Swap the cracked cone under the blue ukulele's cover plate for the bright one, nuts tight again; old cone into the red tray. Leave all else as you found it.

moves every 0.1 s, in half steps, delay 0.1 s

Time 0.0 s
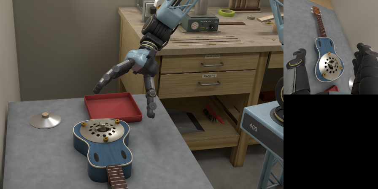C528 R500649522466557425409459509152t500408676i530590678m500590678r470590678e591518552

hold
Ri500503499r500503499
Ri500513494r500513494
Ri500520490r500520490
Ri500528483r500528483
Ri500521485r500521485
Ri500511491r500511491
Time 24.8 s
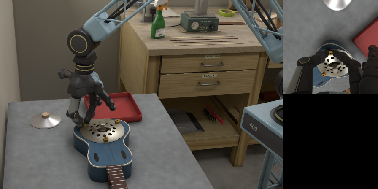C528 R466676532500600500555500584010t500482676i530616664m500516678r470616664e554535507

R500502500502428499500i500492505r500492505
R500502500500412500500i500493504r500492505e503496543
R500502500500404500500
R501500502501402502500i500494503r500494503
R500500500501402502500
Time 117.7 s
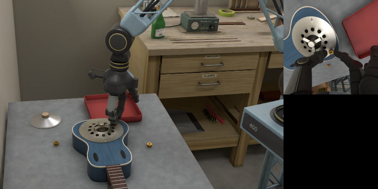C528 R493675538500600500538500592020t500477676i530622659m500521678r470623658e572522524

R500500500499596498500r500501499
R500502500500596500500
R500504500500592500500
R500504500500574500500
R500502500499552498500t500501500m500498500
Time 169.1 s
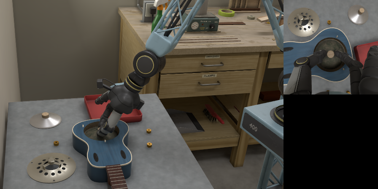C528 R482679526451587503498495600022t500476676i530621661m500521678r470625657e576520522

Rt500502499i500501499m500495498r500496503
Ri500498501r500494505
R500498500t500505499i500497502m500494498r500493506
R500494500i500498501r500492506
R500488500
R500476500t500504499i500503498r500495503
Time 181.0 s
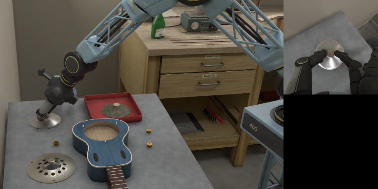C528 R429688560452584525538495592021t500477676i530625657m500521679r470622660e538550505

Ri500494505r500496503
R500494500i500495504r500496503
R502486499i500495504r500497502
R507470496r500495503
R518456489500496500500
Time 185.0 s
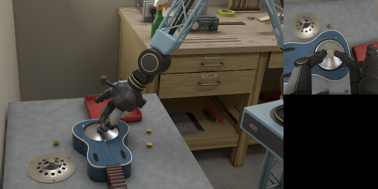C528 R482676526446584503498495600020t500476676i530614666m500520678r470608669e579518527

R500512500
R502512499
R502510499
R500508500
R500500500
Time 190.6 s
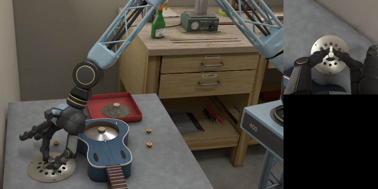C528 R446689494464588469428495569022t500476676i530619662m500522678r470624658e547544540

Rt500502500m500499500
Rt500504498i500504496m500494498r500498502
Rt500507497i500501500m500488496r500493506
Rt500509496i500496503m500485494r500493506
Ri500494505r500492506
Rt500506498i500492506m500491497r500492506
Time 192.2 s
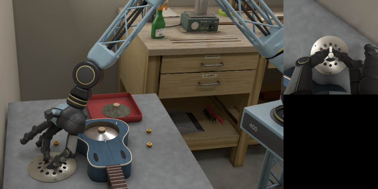C528 R446689494464588469428495569015t500480675i530607670m500519678r470603672e547544540

R505458503i500497502
R508432508
R523410523500502500500i500497501m500493498
R541408537t500505498i500498501m500492497r500497501
R560420555t500506498i500496502m500490497r500495502
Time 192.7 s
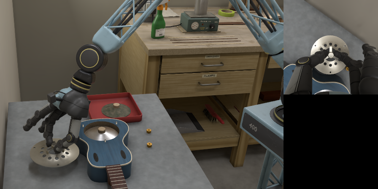C528 R450674497464588470429495570015t500480675i530603672m500519678r470603673e555536540

R571442568500502500500t500507497i500494503m500489496r500495502
R577466575t500508497m500487495r500496502e582460545
R582482578t500509497i500496502m500486495r500497502e575470549
R581500580499502498500i500497501e566478547
R580512576r500498501e556482533
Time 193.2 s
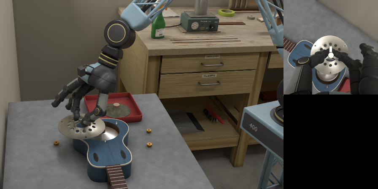C528 R469663515463588470430494571014t500481675i530597675m500518677r470596676e577524548

R566524561499502498500
R546530542
R523528523
R508520508
R500508500
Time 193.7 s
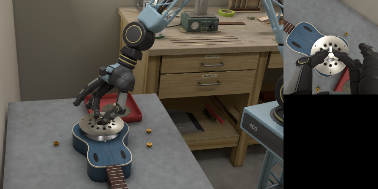C528 R481669527463588470431495572014t500481675i530595676m500518677r470594676e585522556

R500502500
hold
hold
hold
hold
R500500500502502499500
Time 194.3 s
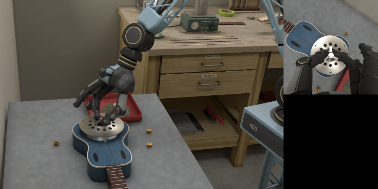C528 R481669527463588470431495572014t500481675i530595676m500518677r470594676e584523557

R499502498502504499500
R499504496501506498500
R499506498501506498500
R499508498
R499510498502502499500
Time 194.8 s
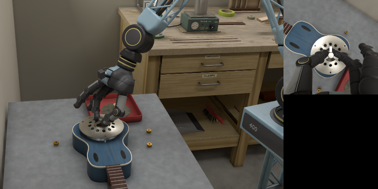C528 R481670526463589473434495575014t500481675i530595676m500518677r470594676e583522554

R500510500
R500510500
R502510499
R500510500
R500508500
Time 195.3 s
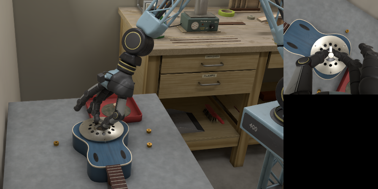C528 R481673526463589474434495575014t500481675i530595676m500518677r470594676e581523554

R500506500
R502504499
R502504499
R500504500
R500500500
hold
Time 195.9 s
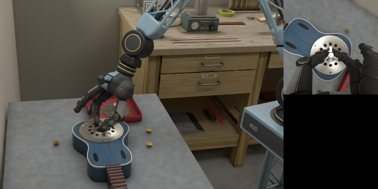C528 R481675526463589474434495575014t500481675i530595676m500518677r470594676e580524555

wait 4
Rm500487495
Rt500504499m500494498
Rt500499500m500500501
Rm500501500
Rt500499500
Rt500499500m500501499
Rt500498500
Rt500493500i500504498m500505500r500504498
Rt500491500i500515492m500506500r500516491
Rt500490501i500520489m500504501r500517491
Rt500490501i500519488m500502500r500516490
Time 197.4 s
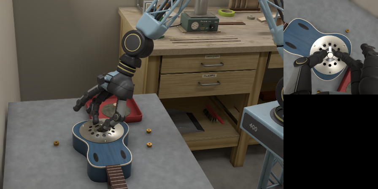C528 R481675526463589474434495575027t500475675i530604672m500525678r470603672e580524555

Rt500497501i500514489r500514490
Rt500501500i500510492r500513490
R500496500
R500492500t500501500i500504497m500502500r500505496
R505484503t500498500m500503500
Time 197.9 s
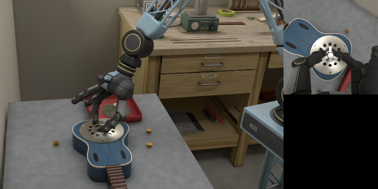C528 R481674526463589474434495575032t500471676i530624658m500526678r470623658e580524555

R510476506t500499500m500501500
R524472514t500497500m500503500
R546474525t500498500
R551480528
R537486523
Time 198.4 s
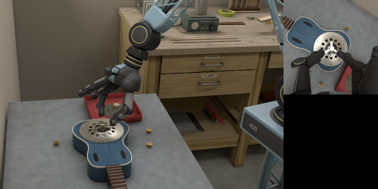C528 R488668530463589474434495575038t500468676i530625657m500530678r470625657e588520554

R518494512
hold
hold
hold
Rt500499500
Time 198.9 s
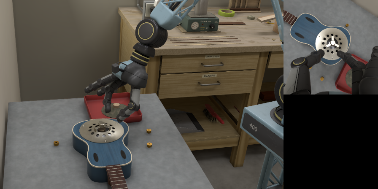C528 R491667532463589474434495575039t500468676i530625657m500530678r470625657e593518554

Rt500490504m500510503
Rt500469506m500530505
Rt500450502m500549502
Rt500453498m500548497
Rm500532495
Rt500483496
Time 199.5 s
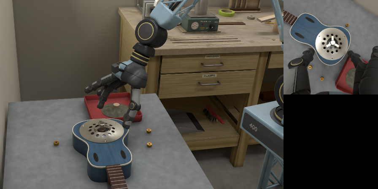C528 R491667532463589474434495575126t500426681i530625657m500576682r470625657e593518554

Rt500489496
Rt500494497
Rt500499498m500499499
R502500499500502500500t500501500m500498501
R504502501499504498500t500504502i500496503m500492503r500498502
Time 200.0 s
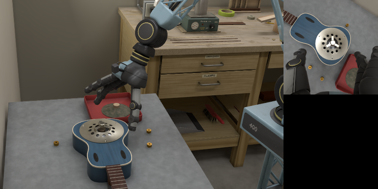C528 R491667532463589474434495575152t500409676i530625657m500589678r470625657e593518554

R507504504498508494500t500502500i500500499m500498500r500500499
R512506507498512492500t500504500i500501499m500498499
R517510510497516490500t500502499m500500498r500501499
R520510511497520488500t500504499m500497499
R520510511498520486500m500497499
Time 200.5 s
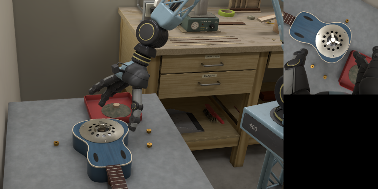C528 R494669533466591475440499580148t500413677i530625657m500585679r470621661e593517552

R519510510498520486500t500505500m500495500
R519512510499520488500t500507500m500496500
R520512511501522487500t500505500m500494500
R520512511501522487500t500506500
R520512511501520487500t500507500m500495500
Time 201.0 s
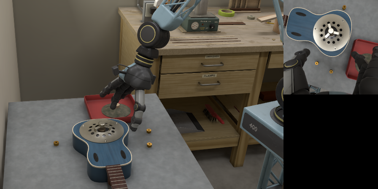C528 R499672536472594480457507590133t500421676i530625657m500578678r470623659e591516545

R520512513499520488500t500508500m500496500
R520512511501522487500t500507499m500494500
R521512509501522489500t500506499
R521514509501520489500t500506499m500494500
R520514513501520489500t500506500m500495500
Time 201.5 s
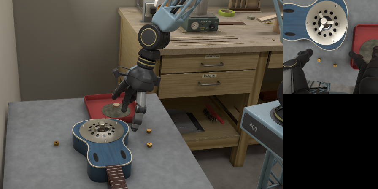C528 R505675539478596484476510597115t500431676i530625657m500570678r470623659e589516540

R518514512501520489500t500506500m500494500
R519512510501522489500t500506500m500495500
R521512509501522489500t500507500m500494500
R520514511504520491500t500506500m500495500
R518514512504520491500t500507500m500494500
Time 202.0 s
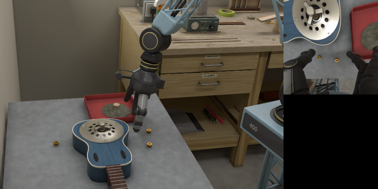C528 R510678542484598488497511599100t500439676i530625657m500562678r470623659e587516536

R517514510504520491500t500506500m500495500
R519514510504520491500t500506500m500494500
R519514510504520491500t500506500m500495500
R520514511504522491500t500503500m500494500
R520516511504520491500t500504500m500495500
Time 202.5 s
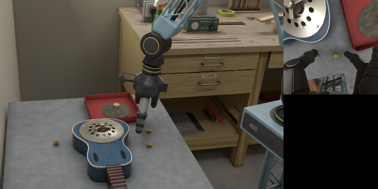C528 R515682545491599493516508598083t500447676i530625657m500554678r470623659e583517532

R519516510504520493500t500504498m500494499
R517516508504520493500t500505497m500495499
R517518508504520493500t500506494m500494495
R515518511504518493500t500505493m500494493
R515518509503514495500t500506490m500494490
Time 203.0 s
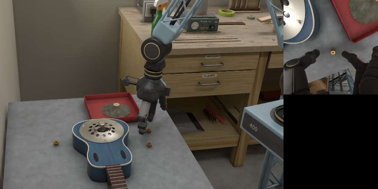C528 R520686548497600498534503594068t500454673i530625657m500545676r470623659e579518528

R512516505503510495500m500496492
R507514504501508498500t500505491m500495491
R502512501t500507493m500496493e491506504
R502510499t500507495m500495495e492506508
R500510500t500506498m500495498e491506504
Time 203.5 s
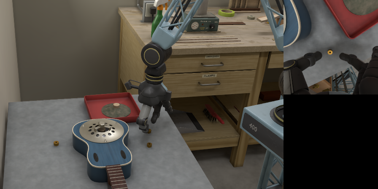C528 R522690549500600499543501590049t500463660i530625657m500535662r470623659e575520527

R498510501t500505500m500494500e490506503
Rt500505501m500495500e494504502
R500502500t500504501m500495500
Rt500502500m500499499
Rt500502499i500498502m500497498r500501499
